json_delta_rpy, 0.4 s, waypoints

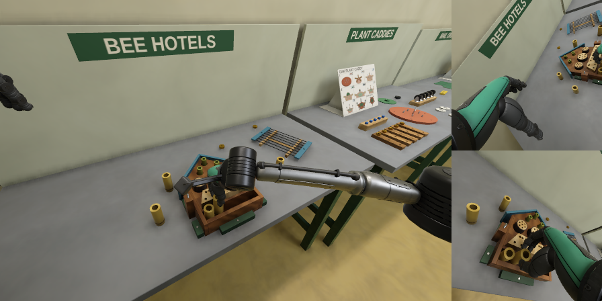R 465 -19 115, 1 0 -100, 97 24 1, 23, tips 15 29 124, 24 66 125, 6 67 125, -10 42 58, -22 41 53. L 410 331 396, 0 0 -100, -99 16 0, 96, tips 15 12 123, 21 -106 124, 4 -106 125, -13 -107 122, -28 -104 102. Base. Head -5 31. Camera 133 -8 521, 80 -8 -59, -9 -100 1

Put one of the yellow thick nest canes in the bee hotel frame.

{"right": {"position": {"x": 0.2, "y": 0.1, "z": -15.3}, "rotation": {"roll": 0.0, "pitch": -0.1, "yaw": -0.1}, "grip": 0.09, "thumb": {"thumb_x": 1.0, "thumb_y": 6.9, "thumb_z": -1.6}, "index": {"index_x": -0.7, "index_y": -4.4, "index_z": -0.8}, "middle": {"middle_x": 0.5, "middle_y": -3.2, "middle_z": -1.3}, "ring": {"ring_x": -0.1, "ring_y": 0.8, "ring_z": -1.2}, "little": {"little_x": 0.0, "little_y": 1.0, "little_z": -2.0}}, "left": {"position": {"x": -0.1, "y": 0.0, "z": 0.0}}, "base": {"forward": 0.0, "left": -0.1, "turn_left": 0.0}}
